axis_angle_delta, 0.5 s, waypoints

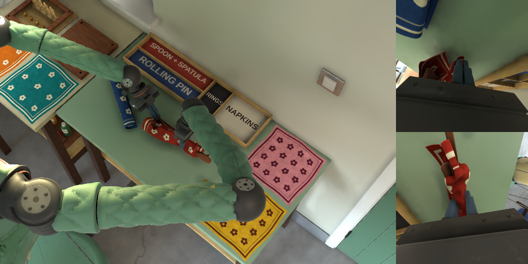R 612 -402 76, -19 9 -98, -96 18 21, 16. L 692 -239 39, -14 -55 -82, 96 -26 1, 2. Base. Camera -161 -813 1809, 43 19 -88, 42 -91 0

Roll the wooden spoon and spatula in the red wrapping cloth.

right position: 0.0 0.0 0.5; rotation: 1.00 0.06 0.00 1.2; gripper: 1.2
left position: -2.5 0.5 -0.9; rotation: -0.05 0.93 0.37 0.1; gripper: 0.1
